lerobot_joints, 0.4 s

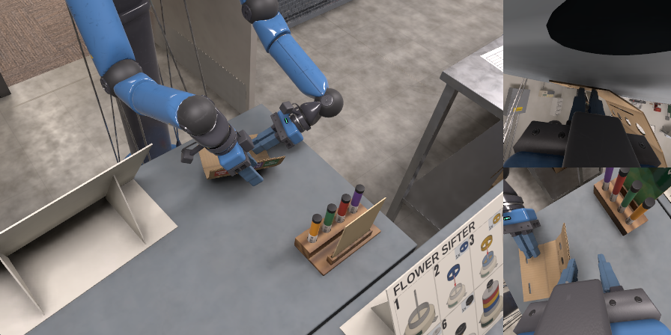R joints 6 15 101 25 -98 -57, 576 -172 1038, 31 39 -86, 84 -53 6, 40. L joints -10 27 45 54 -99 63, 463 -30 921, -45 -73 -51, 85 -53 1, 12. Torso joints 804. Base. Camera 996 -664 1853, -41 48 -78, 74 68 2
{"right_j1.pos": 5.8, "right_j2.pos": 14.7, "right_j3.pos": 101.0, "right_j4.pos": 25.3, "right_j5.pos": -97.5, "right_j6.pos": -57.0, "right_grip.pos": 43, "left_j1.pos": -9.6, "left_j2.pos": 27.4, "left_j3.pos": 45.4, "left_j4.pos": 53.8, "left_j5.pos": -99.2, "left_j6.pos": 63.2, "left_grip.pos": 12, "t1.pos": 804.0, "forward.pos": 0.0, "left.pos": 0.0, "turn_left.pos": 0.0}

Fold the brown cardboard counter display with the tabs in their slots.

{"right_j1.pos": 0.8, "right_j2.pos": 8.5, "right_j3.pos": 117.3, "right_j4.pos": 21.3, "right_j5.pos": -101.5, "right_j6.pos": -52.4, "right_grip.pos": 88, "left_j1.pos": -9.9, "left_j2.pos": 27.4, "left_j3.pos": 44.4, "left_j4.pos": 52.8, "left_j5.pos": -98.0, "left_j6.pos": 62.9, "left_grip.pos": 12, "t1.pos": 803.1, "forward.pos": 0.0, "left.pos": 0.2, "turn_left.pos": 0.0}
